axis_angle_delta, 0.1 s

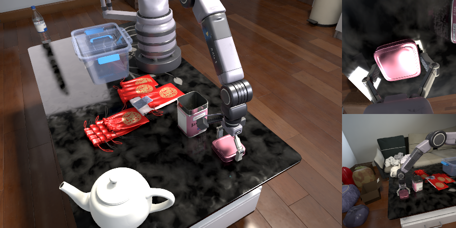R 425 382 440, 0 1 -100, -71 -70 0, 81. Camera 944 410 1026, -70 -27 -67, -32 95 -5

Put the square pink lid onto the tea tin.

position: 0.0 0.0 1.3; rotation: -0.69 0.72 0.07 0.1; gripper: 6.7
